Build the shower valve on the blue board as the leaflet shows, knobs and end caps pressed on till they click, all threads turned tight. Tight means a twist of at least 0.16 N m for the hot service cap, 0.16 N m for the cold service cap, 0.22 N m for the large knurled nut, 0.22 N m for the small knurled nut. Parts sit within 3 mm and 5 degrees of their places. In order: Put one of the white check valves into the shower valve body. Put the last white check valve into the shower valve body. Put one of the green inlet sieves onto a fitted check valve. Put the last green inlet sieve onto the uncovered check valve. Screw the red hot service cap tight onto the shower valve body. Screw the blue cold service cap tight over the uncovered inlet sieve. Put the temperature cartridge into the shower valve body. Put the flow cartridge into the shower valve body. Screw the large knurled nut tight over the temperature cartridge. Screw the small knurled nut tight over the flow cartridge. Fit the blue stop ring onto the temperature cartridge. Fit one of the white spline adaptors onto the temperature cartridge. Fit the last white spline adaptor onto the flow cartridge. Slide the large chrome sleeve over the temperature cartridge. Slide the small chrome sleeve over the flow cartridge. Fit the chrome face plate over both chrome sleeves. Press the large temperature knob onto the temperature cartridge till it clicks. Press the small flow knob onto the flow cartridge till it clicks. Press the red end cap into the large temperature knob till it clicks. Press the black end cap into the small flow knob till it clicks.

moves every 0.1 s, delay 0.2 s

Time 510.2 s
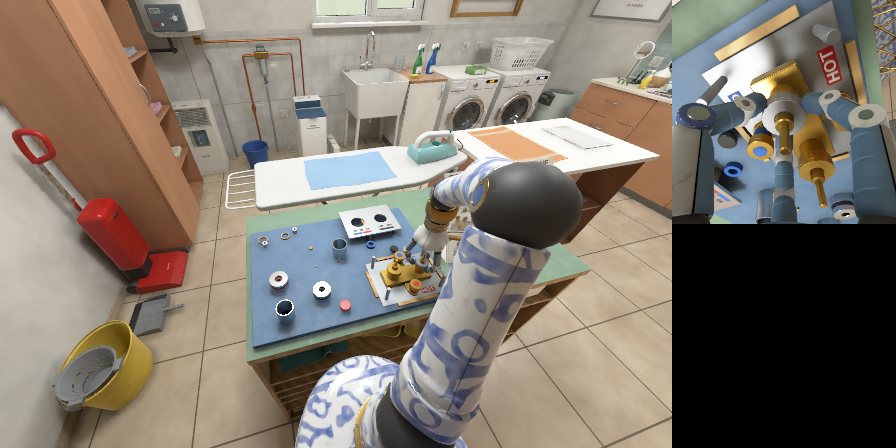C543 R564652369500600500433500426035t500474646i522513646m478513646e549544302

R500499500500558500500m516488492
R500499500500558500500
R500499500500558500500
R500499500500558500500
R500499500500557500500
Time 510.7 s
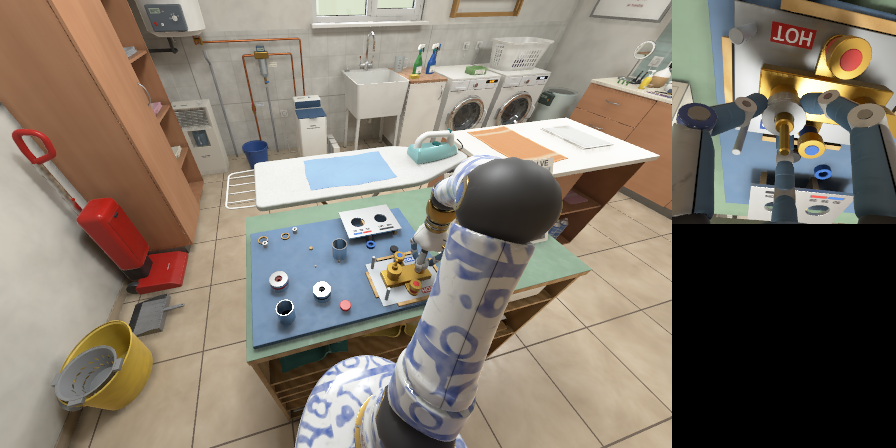C543 R564652369500600500402500519034t500475646i522512646m479513646e544543304

R500499500500558500500
R500499500500558500500
R500499500500558500500
R500499500500558500500
R500499500500559500500
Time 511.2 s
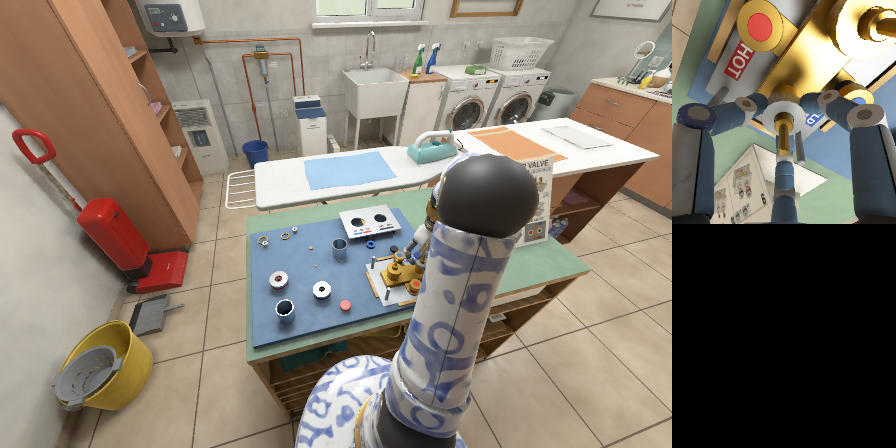C543 R564652369500600500474499597034t500475646i522512646m479513646e539543305

R500499500500558500500
R500499500499558500500
R499499500499558500500
R499499500500557500500
R499499500500558499500i483492492m516487491
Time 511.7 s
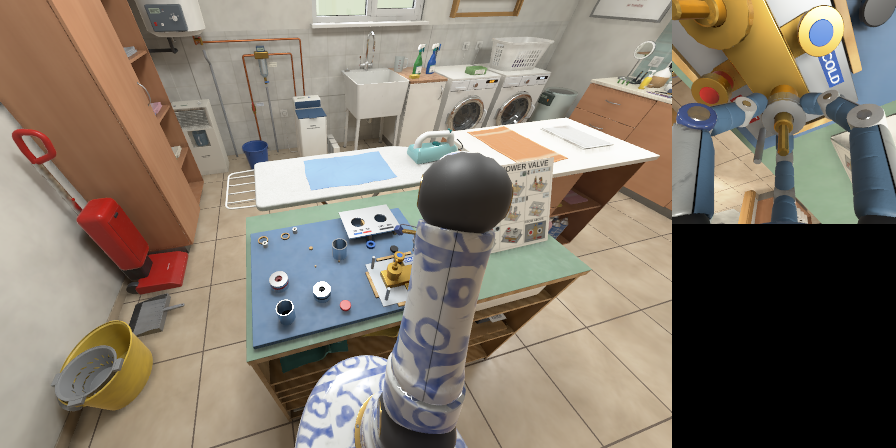C543 R564652369500600500576500565034t500475646i521512646m479513646e534544308

R500499500500558499500
R500499500500558500500
R499499500500558500500
R499499500500559500500t500511496i487493494m513490494
R499499500500559500500t500504499i496497498m505497498
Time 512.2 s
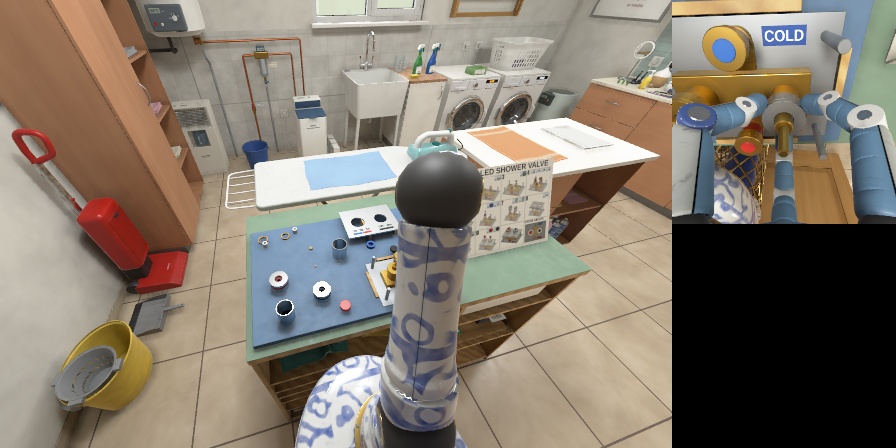C543 R564652369500600500592500461034t500475646i521513646m478513646e528545310

R499499500500549500500t500499500i501500500m499500500
R499499500500507500500t500499500i501501500m499500500
R499500500500464500500t500498500m498500500
R500500500500446500500t500498500i501500500m498501500
R500500500500442500500t500497500i501500500m498501500
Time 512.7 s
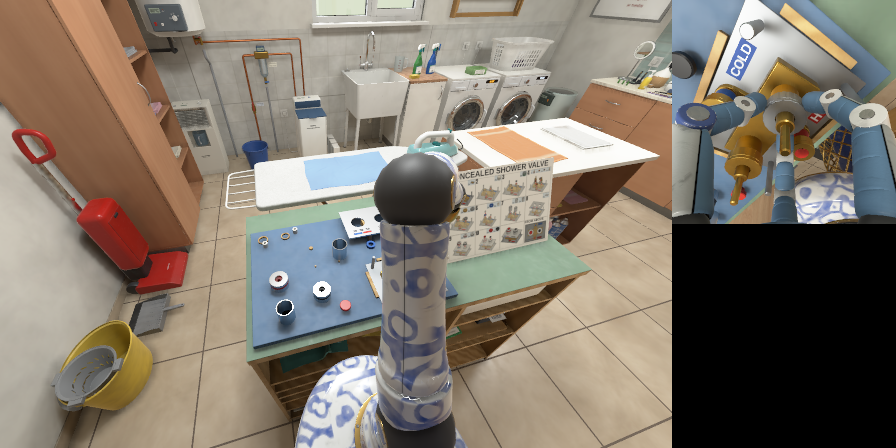C543 R564652369500600500537500407038t500474646i523514646m477514646e524546312

R500500500500442500500
R501499499500442500500
R501499500500442500500t500499500i502500500m499501500
R500500500500442500500t500499500m499501500
R500500500500442501500m499501500
